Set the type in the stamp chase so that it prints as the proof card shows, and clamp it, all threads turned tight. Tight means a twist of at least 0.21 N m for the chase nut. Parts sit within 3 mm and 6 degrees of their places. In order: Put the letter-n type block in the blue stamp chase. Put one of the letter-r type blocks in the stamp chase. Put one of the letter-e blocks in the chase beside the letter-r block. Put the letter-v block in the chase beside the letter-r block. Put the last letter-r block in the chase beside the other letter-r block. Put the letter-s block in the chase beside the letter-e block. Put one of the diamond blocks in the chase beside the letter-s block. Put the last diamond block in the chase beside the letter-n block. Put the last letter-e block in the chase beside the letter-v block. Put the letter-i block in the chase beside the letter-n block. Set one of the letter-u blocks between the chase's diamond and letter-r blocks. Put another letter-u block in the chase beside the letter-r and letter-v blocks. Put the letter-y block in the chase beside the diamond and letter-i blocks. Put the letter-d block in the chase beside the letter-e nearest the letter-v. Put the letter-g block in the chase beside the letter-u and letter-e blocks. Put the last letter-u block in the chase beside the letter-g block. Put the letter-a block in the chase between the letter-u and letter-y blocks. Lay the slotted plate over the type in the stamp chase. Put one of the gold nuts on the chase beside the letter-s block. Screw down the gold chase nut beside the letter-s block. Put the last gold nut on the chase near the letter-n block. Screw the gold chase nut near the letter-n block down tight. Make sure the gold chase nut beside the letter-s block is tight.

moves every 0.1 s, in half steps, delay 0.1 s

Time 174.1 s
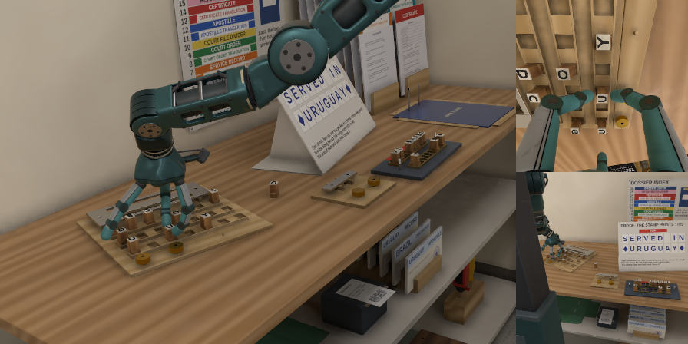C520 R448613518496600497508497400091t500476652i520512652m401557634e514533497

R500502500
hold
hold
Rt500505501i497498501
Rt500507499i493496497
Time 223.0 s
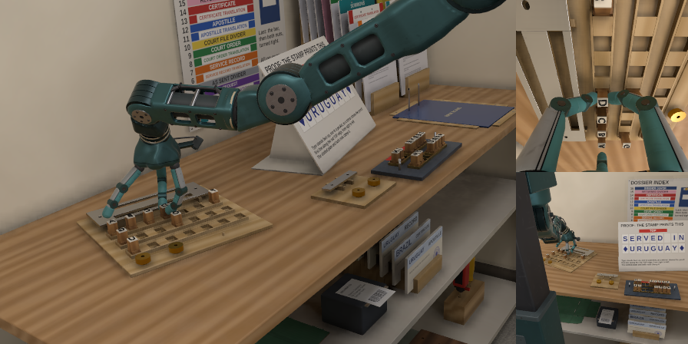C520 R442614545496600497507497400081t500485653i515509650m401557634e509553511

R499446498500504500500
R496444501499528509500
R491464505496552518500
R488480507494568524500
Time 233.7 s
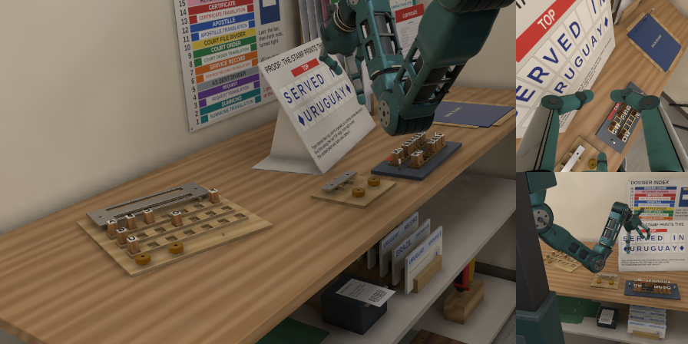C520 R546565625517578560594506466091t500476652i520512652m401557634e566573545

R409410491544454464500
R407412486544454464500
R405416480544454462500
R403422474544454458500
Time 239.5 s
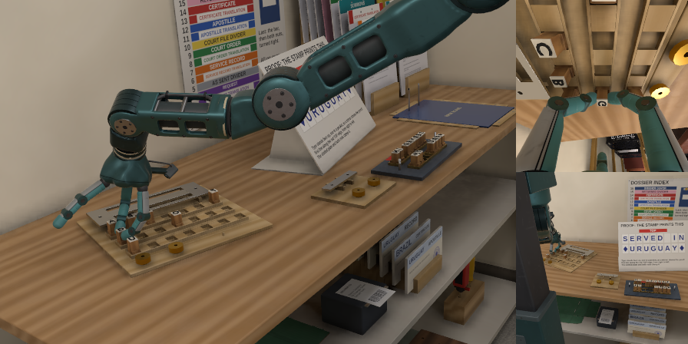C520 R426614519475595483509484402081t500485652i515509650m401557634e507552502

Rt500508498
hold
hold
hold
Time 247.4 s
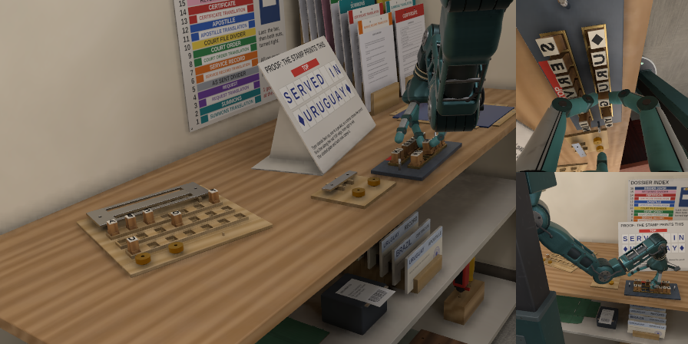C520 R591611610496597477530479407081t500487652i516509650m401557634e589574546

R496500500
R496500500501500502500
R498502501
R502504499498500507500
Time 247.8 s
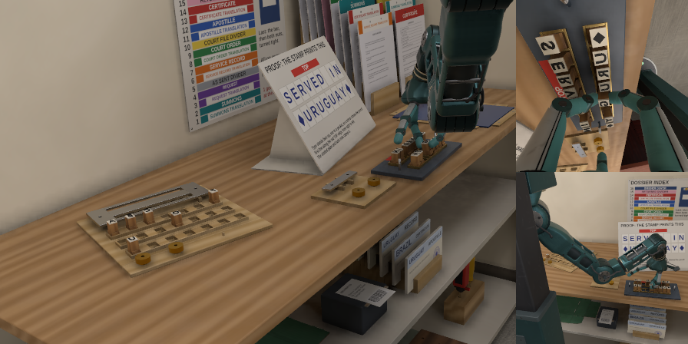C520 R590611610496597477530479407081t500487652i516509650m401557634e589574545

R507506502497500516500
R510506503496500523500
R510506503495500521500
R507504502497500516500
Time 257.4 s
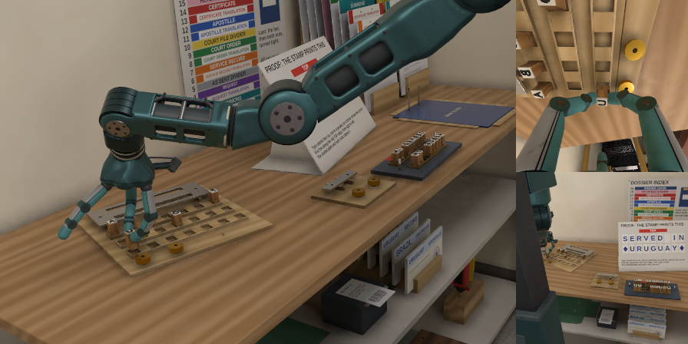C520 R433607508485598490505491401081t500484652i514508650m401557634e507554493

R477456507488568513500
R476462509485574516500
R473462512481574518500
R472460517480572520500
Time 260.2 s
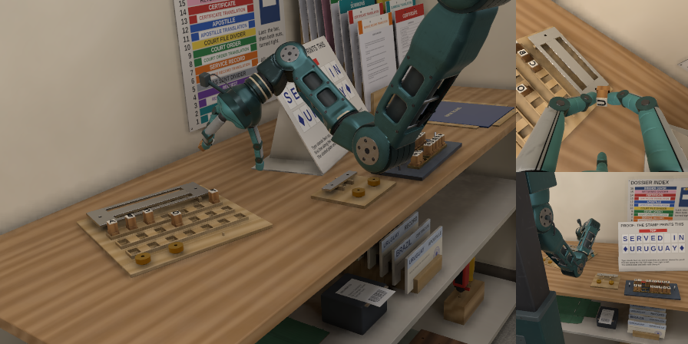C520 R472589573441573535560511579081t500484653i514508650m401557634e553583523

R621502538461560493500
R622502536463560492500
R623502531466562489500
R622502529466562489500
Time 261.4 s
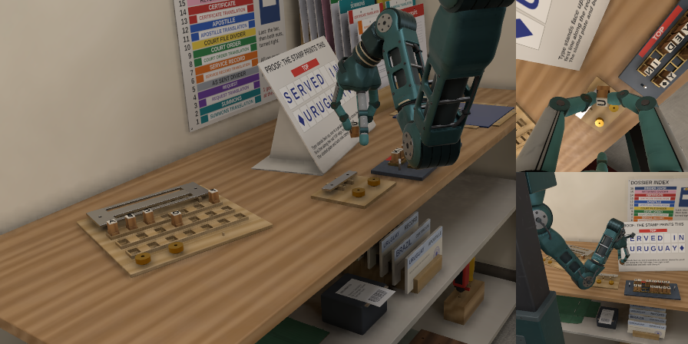C520 R551592590494599511584511447081t500484653i514508650m401557634e575585530

R621508549479554491500
R615514551484550491500
R599526548489542493500
R577536542493532494500
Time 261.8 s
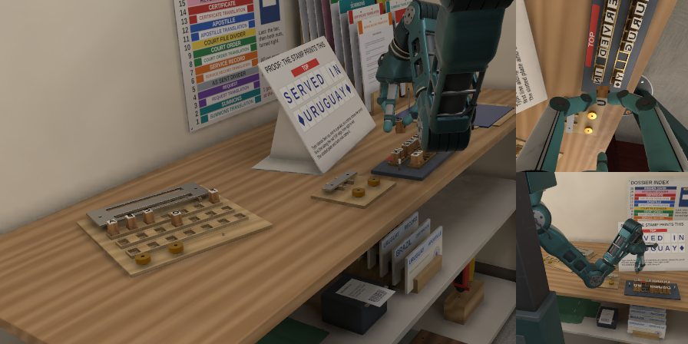C520 R576594599501600497557497418081t500484653i514508650m401557634e583580538

R546528526496518495500
hold
hold
hold
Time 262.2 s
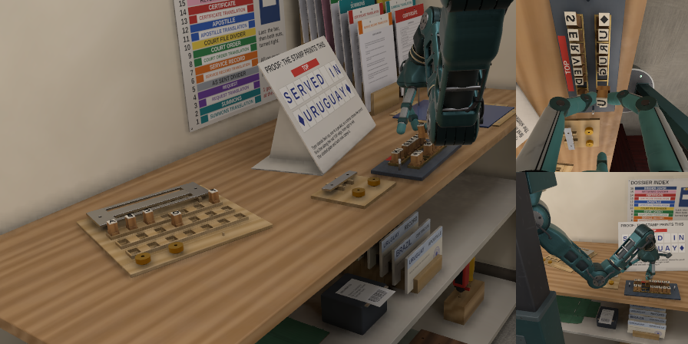C520 R587599604502600492543492410081t500484653i514508650m401557634e587579540

R503520503502504499500
R511536507499510498500
R510530505
hold
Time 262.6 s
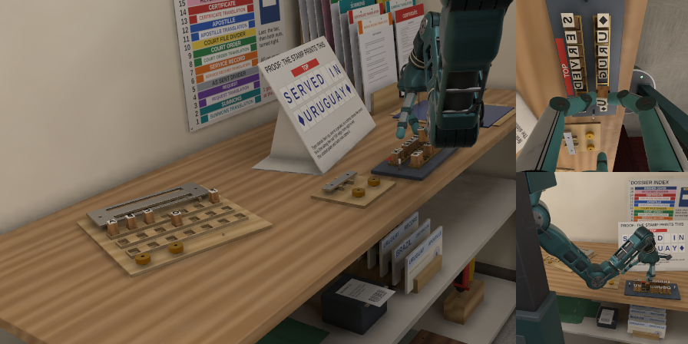C520 R588602605502600492540492409081t500484653i514508650m401557634e586580538

hold
hold
R499508498502498506500
R501518497502498512500
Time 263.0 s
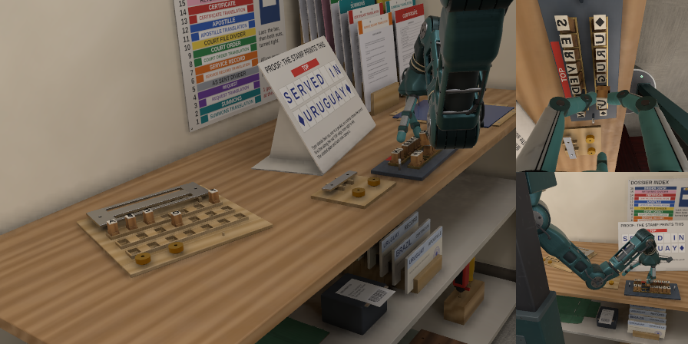C520 R588604605502600492539492408081t500484653i514508650m401557634e587580537

R502526499
R502526499
R500524500
R500518500
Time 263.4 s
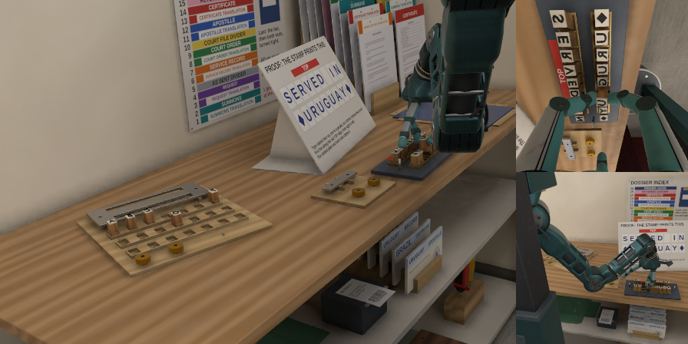C520 R588609605498600493540495409081t500484653i514508650m401557634e588582535

R498512501
R500508500
R497504499
R497502499
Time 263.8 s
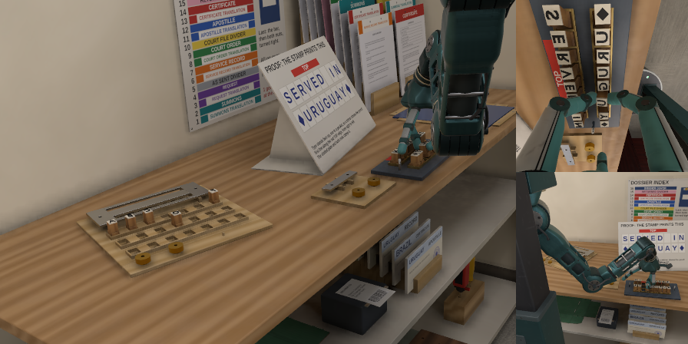C520 R588611605498600493540495409081t500484653i514508650m401557634e587582534

R496500500
R497500499
R499502498500500504500
R502506499498500507500
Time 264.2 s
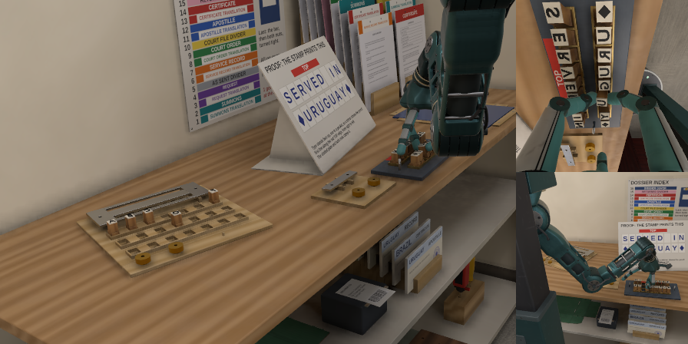C520 R588612605498600493540495409081t500484653i514508650m401557634e587582534

R507506502497500514500
R510506503497500520500
R510504503498500522500
R507504502497500516500
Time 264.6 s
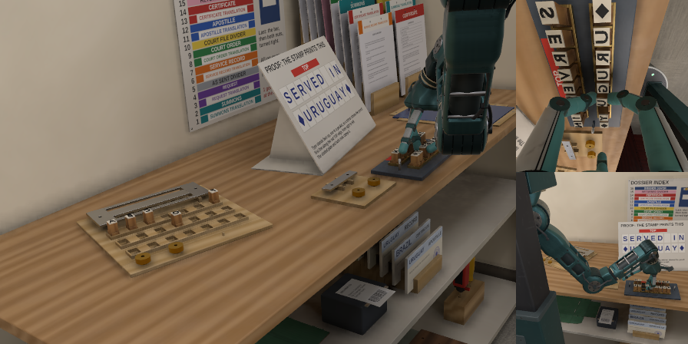C520 R589613605486599491541498409081t500484653i514508650m401557634e591581535

R503502501497500510500
hold
R499502498500500500500
hold
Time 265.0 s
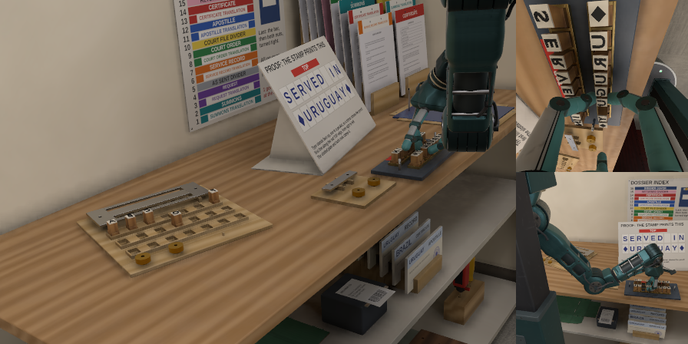C520 R589613605480597490541499409081t500484653i514508650m401557634e592581535

hold
Rt500496499i503502499
hold
Rt500496499
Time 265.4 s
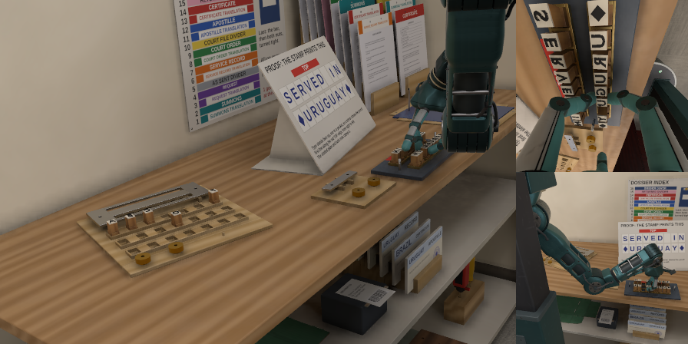C520 R589613605480598490541499409083t500482652i515509649m401557634e592581535

Rt500495499i503502499
Rt500495501i504503502
Rt500497501i502501502
Ri499500501
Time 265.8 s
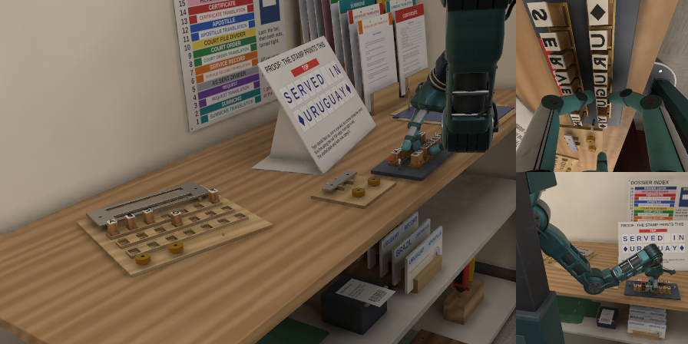C520 R589613605480598490541499409089t500477651i519511648m401557634e592581535

Ri499499501
Ri500500501
hold
Ri501501501
Ri501501501
R500494500
R500470500i500500501
R497440499
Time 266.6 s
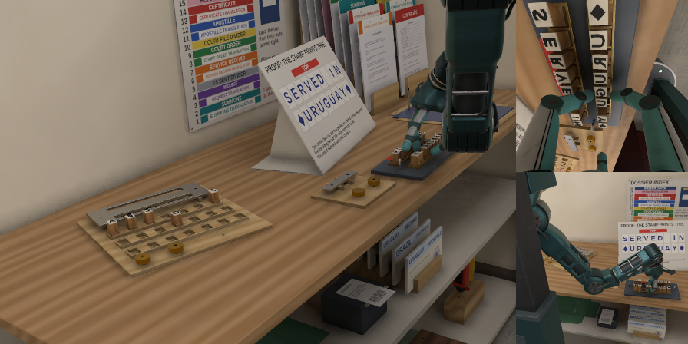C520 R589613605480598490541499409091t500476652i520512652m401557634e592581535

R483410494500496500500
R462394484503492501500
R429414469503486501500
R400448454505482502500
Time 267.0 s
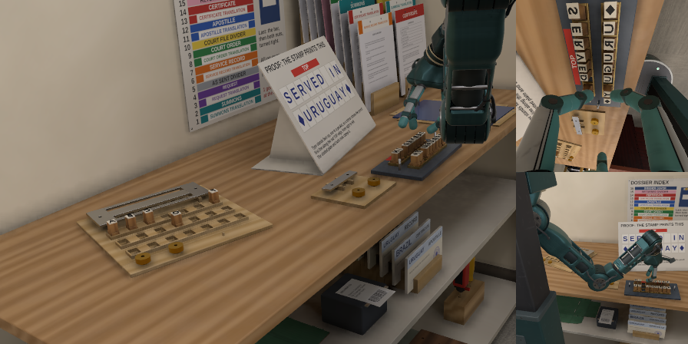C520 R586596603481598491543501410091t500476652i520512652m401557634e592578540

R380478449508474504500
R377496450511468507500
R374504453514460508500
R375504457519454510500
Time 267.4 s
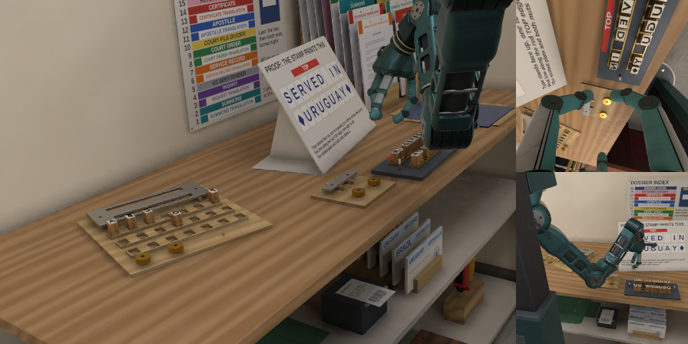C520 R563589594480598494558507419091t500476652i520512652m401557634e582581537

R373504464523446511500
R373506468528442511500
R371506475531436514500
R373506479535430515500
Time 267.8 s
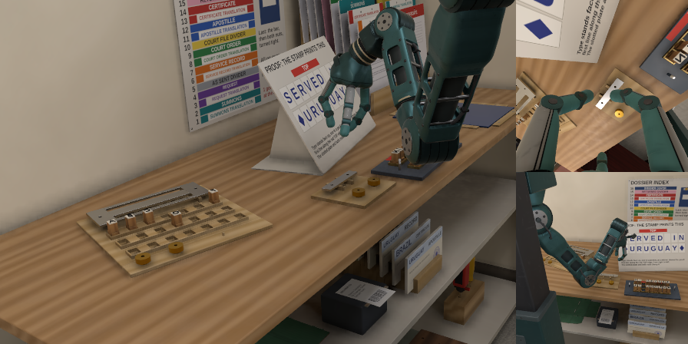C520 R536590587476597502583522448091t500476652i520512652m401557634e573584531

R379504483537430514500
R384504486539430513500
R384504488541430512500
R387504489543430512500
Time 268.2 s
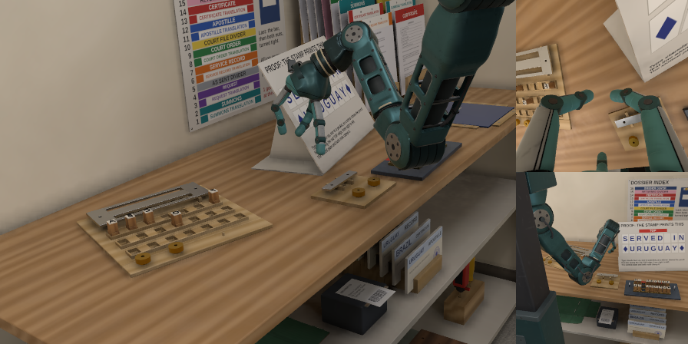C520 R507591584463592513593536509091t500476652i520512652m401557634e563583529

R391504487542432510500
R394504486544432509500
R400504484545432507500
R404502483546434504500
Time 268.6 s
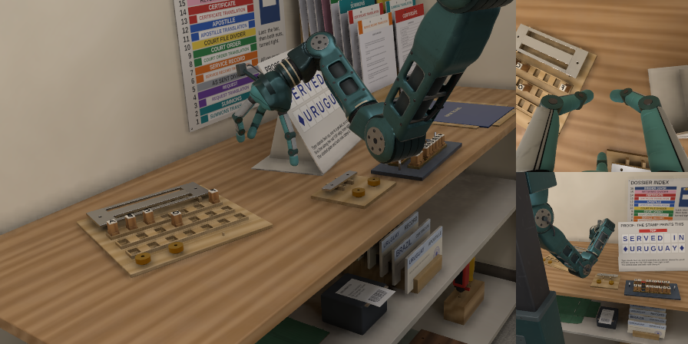C520 R484592582450585519573529562091t500476652i520512652m401557634e554579532

R408502481548434503500
R411502478549436501500
R416502474551436498500
R421502472550436496500
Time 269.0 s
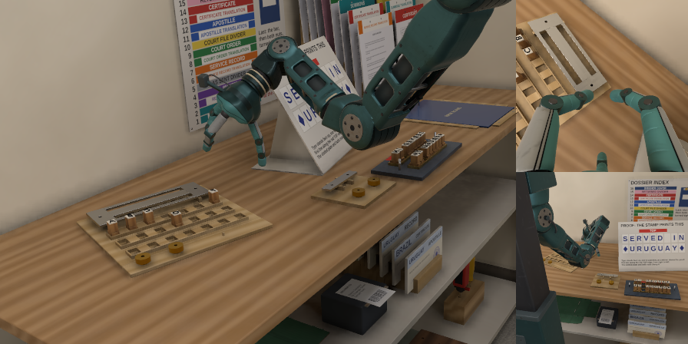C520 R466593579441578521540506591091t500476652i520512652m401557634e545574534

R427502470550438496500
R431500468551438494500
R438500465550438492500
R444500463552438489500
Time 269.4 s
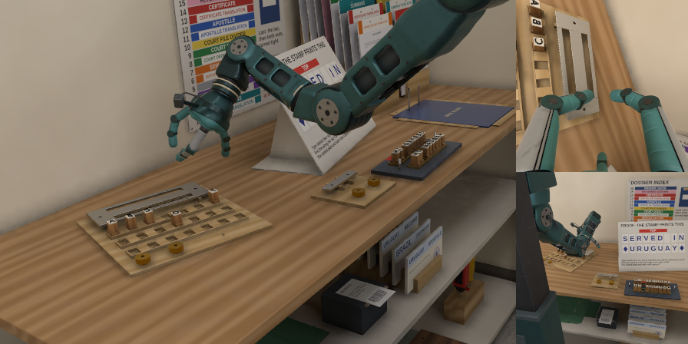C520 R448593572434572520490465593091t500476652i520512652m401557634e530563534

R449502459551438487500
R454500457550438486500
R461500457549436484500
R467500457548436484500
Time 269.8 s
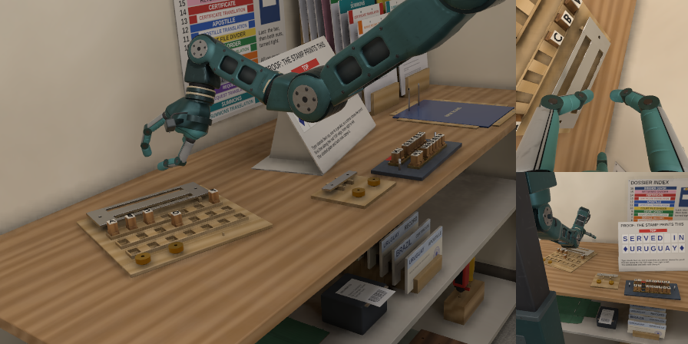C520 R438593564433573516449440561091t500476652i520512652m401557634e520556529

R473502457547438483500
R477502455547436483500
R479500455544436481500
R481500454542434482500
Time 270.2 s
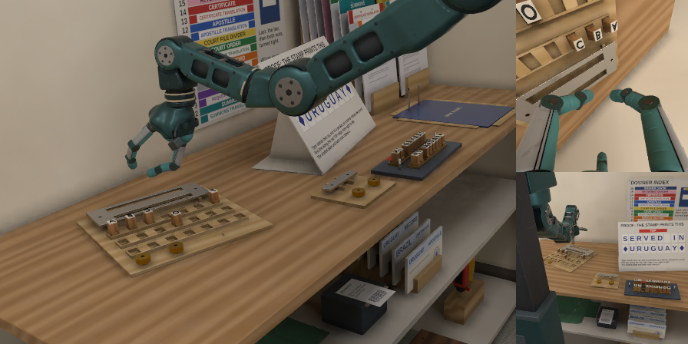C520 R433594556436576511426435517091t500476652i520512652m401557634e514553523

R483500455542434482500
R486502456540434481500
R486500456538432482500
R485502459538430482500
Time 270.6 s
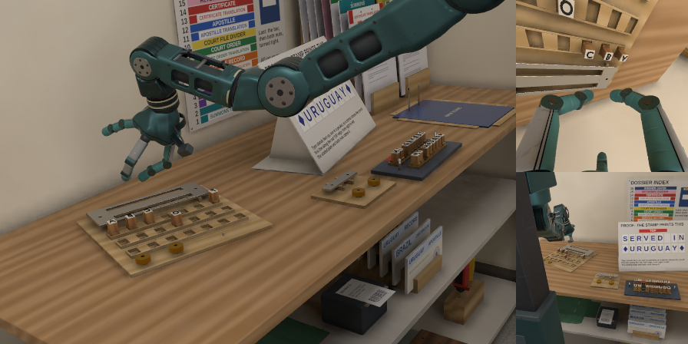C520 R429594546444582505423450461091t500476652i520512652m401557634e509550515

R485504459536430482500
R480506458534428483500
R476510458533428486500
R473518461529428487500
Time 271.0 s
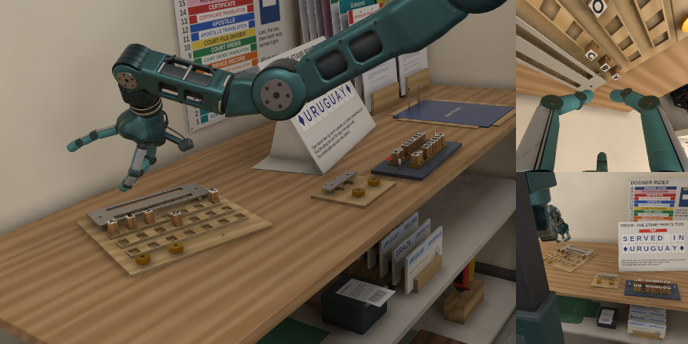C520 R426595538454589500450474417091t500476652i520512652m401557634e507550508

R470528466526434488500
R473532474522444492500
R484522485514466497500
hold
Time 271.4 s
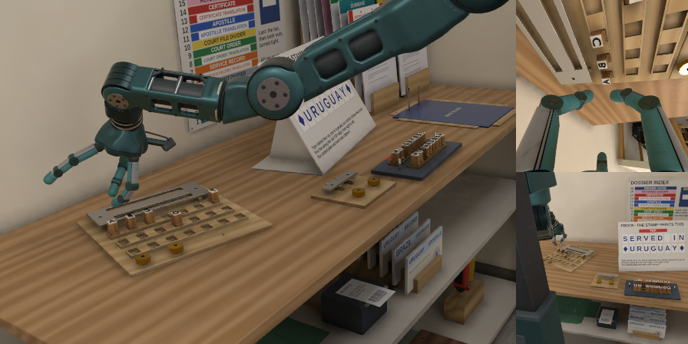C520 R420601530464593498497497400091t500476652i520512652m401557634e505548503

hold
hold
R497518499504488500500
R496532495508478499500
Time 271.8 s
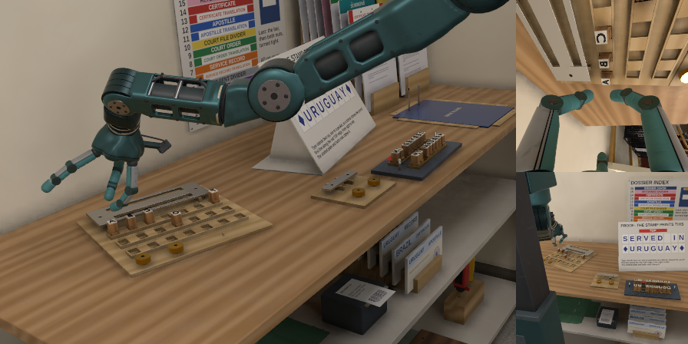C520 R419601530463593498499497400091t500476652i520512652m401557634e506549503

R498528494506482498500
hold
hold
R501498502
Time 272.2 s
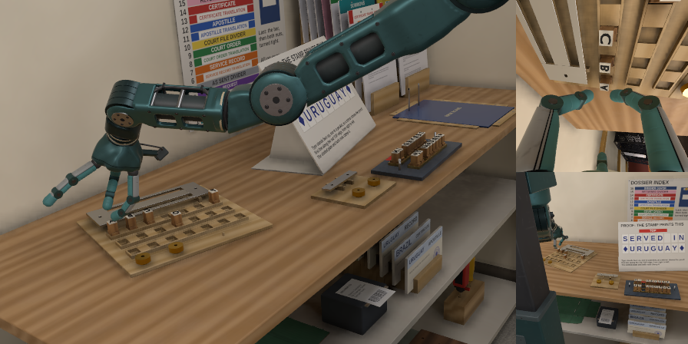C520 R419606529465594497510501400091t500476652i520512652m401557634e506550502

hold
hold
R500508500
R501518502
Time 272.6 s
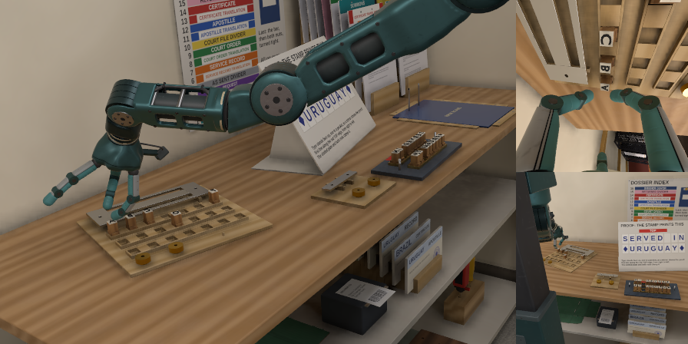C520 R419606529464593497510501400091t500476652i520512652m401557634e506550503

R501526502
R501528502
R500526500
R500520500
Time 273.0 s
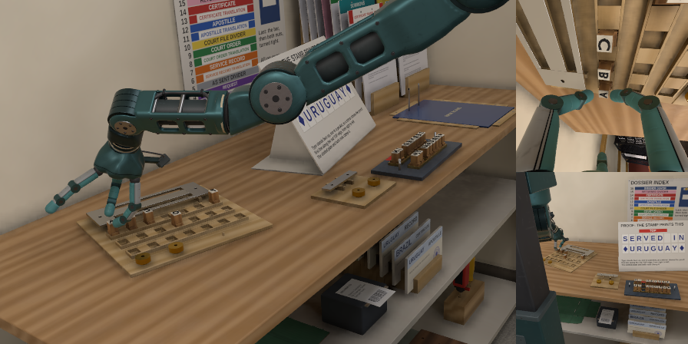C520 R419610529464593497510501400091t500476652i520512652m401557634e506550503

R499512498
hold
R500500500
hold
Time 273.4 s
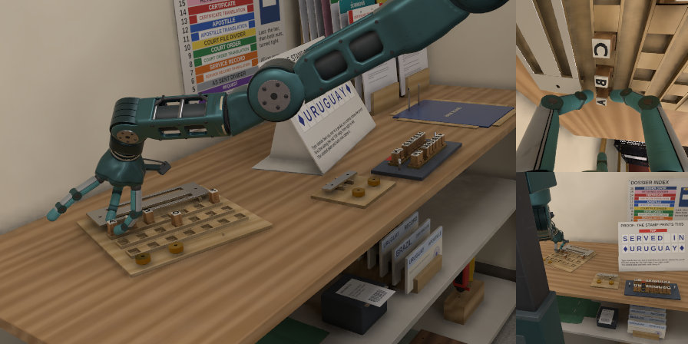C520 R419613529464593497510501400091t500476652i520512652m401557634e505549503

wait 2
Rt500505500i496498500
Rt500507499i493496497
Rt500507499i493496497
Rt500508498i493496497
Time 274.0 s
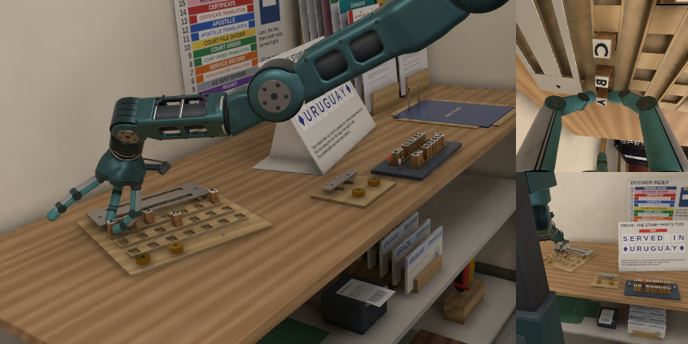C520 R419613529464593497510501400084t500481652i516509651m401557634e505549503

Rt500507498i493496496
Rt500507499
hold
Rt500507499
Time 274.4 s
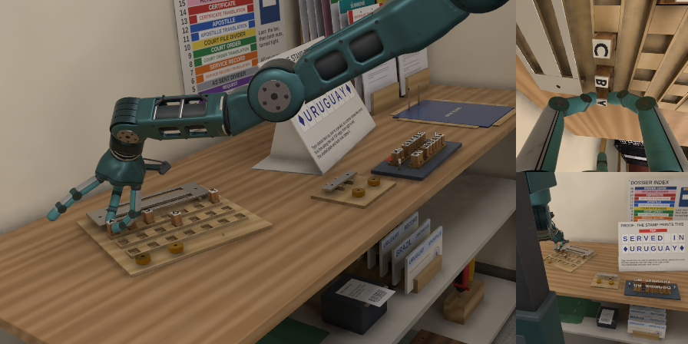C520 R419613529464593497510501400081t500484652i515509650m401557634e505549503

Rt500508497
hold
hold
R500472500
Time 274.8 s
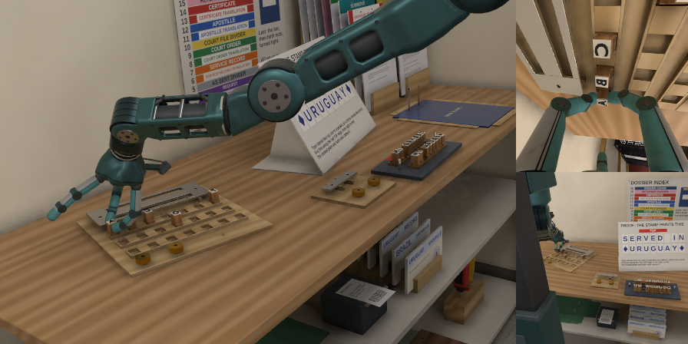C520 R419613529464593497510501400081t500486653i515509651m401557634e505549503

R500444500500504500500
R498438501491526505500
R496450501480550510500
R493456505473566514500
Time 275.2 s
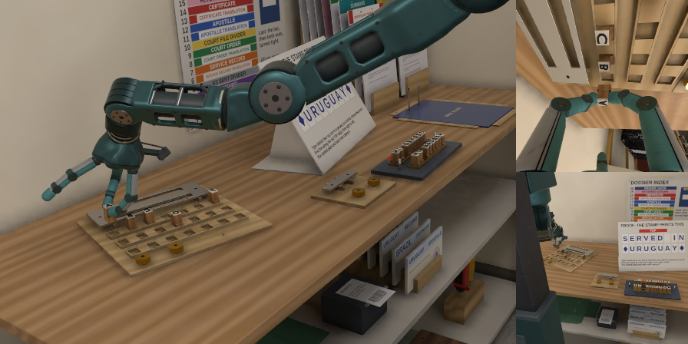C520 R418602530460592498492494400081t500486652i516509651m401557634e505548503

R493460509470570516500
R496462512468570518500
R501460515467568521500
R507462519463568522500
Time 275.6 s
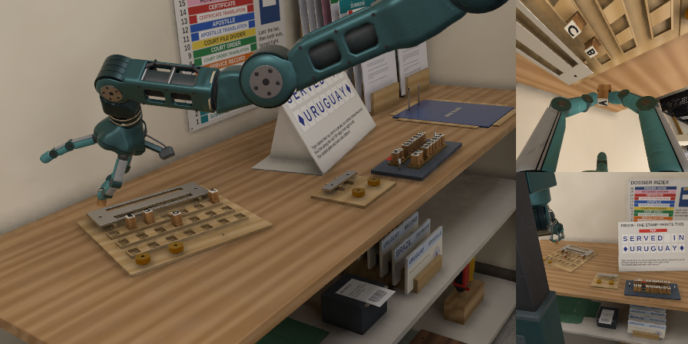C520 R417595531449586501452473416081t500486652i516509651m401557634e503543504

R514468525462566523500
R519476527460564524500
R525486531456562525500
R529492532454560526500
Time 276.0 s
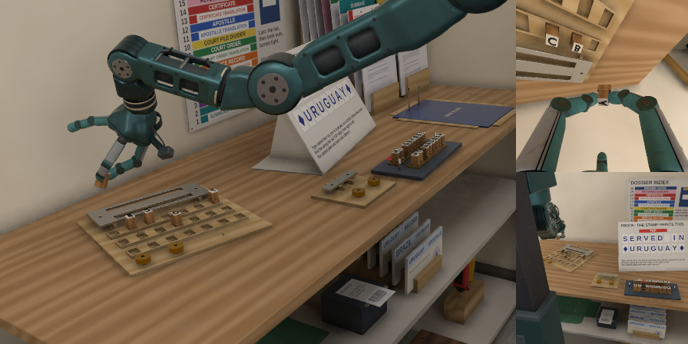C520 R420589536436577506429444458081t500486652i516509651m401557634e506547508

R532496535454558526500
R535500536452558524500
R537502537450558525500
R542504538447556524500
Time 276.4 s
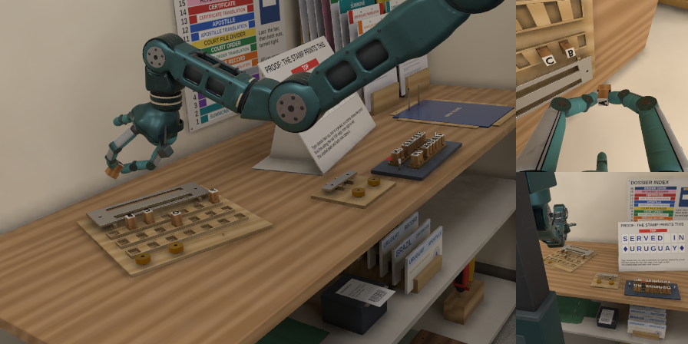C520 R426588544426566512435425511081t500486652i516509651m401557634e514558515

R547504540446554522500
R551502541444552523500
R556502541444552521500
R560504542443552519500
